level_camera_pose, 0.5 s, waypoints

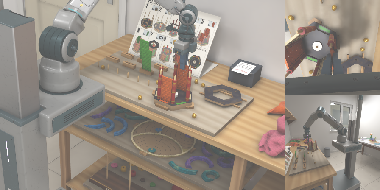R 214 869 1785, 0 100 0, 58 0 81, 4. Base. Camera 1027, 2 50 87, 100 -5 0
R553717696500600500558500581004 B500500500

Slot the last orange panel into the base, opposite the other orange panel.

R553720696500600500558500581000
